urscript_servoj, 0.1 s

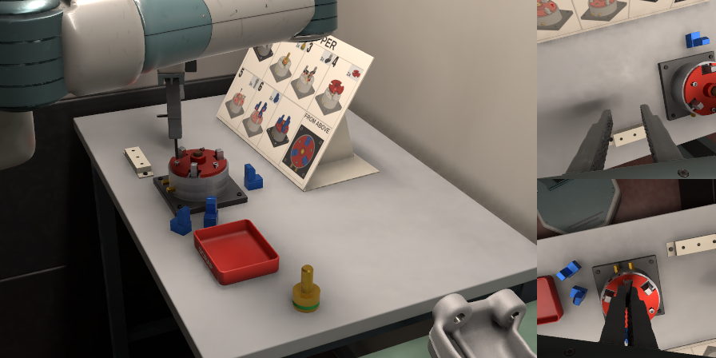R joints 87 -4 -100 95 -94 80 132, 475 157 147, 0 0 -100, 52 85 0, 4. L joints 64 57 -67 101 86 -87 -155, 578 334 143, -4 -20 -98, -27 -94 20, 42. Torso joints 838. Base. Camera -148 -961 735, 53 70 -48, 80 -60 1
servoj([1.5174, -0.0679, -1.7461, 1.6636, -1.6457, 1.4013, 2.2954]) # right
rq_move(246) # right
servoj([1.1083, 0.9871, -1.1663, 1.7613, 1.5045, -1.5245, -2.7001]) # left
rq_move(171) # left
set_torso([0.838])
set_base([0.000, 0.000, 0.0000])

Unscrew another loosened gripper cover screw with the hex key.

servoj([1.5161, -0.0670, -1.7474, 1.6627, -1.6468, 1.4004, 2.2933]) # right
rq_move(255) # right
set_base([0.000, 0.000, -0.0002])
